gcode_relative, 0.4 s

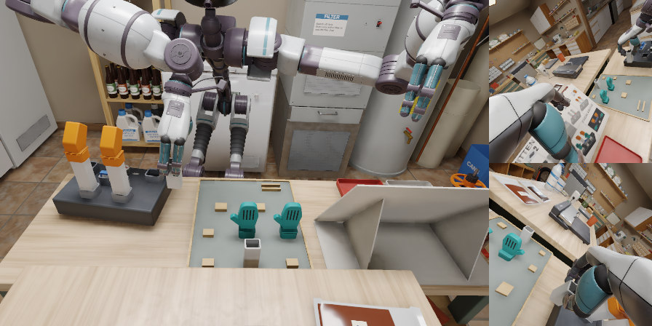R 729 25 170, 3 -16 -99, 100 6 2, 22, tips 22 37 152, 33 79 154, 8 79 154. L 621 574 354, 1 0 -100, -91 42 -1, 119, tips 22 14 152, 30 -130 154, 6 -130 154. Base. Camera 1287 248 608, -80 -7 -59, -12 99 5

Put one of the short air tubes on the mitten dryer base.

T1 G91 G1 X-42.4 Y-62.0 Z9.1 A0.0 B-0.3 C-2.9 S7.2
